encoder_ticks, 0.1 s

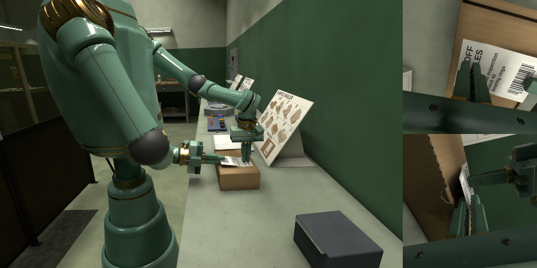R joints 32 16 -108 90 -18 -111 59, 362 -36 80, 99 6 -14, 14 1 99, 5. L joints 53 -2 -71 60 79 -104 3, 453 -27 78, 0 0 -100, -100 -5 0, 3. Torso joints 482. Base. Camera 314 -765 419, -3 95 -31, 100 2 -3
2417,2234,822,3077,1843,780,2720,5,2651,2022,1245,2733,2949,863,2082,3,482,0,0,2048

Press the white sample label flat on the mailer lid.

2418,2236,824,3085,1844,778,2716,10,2648,2017,1244,2715,2941,879,2067,7,481,0,0,2048
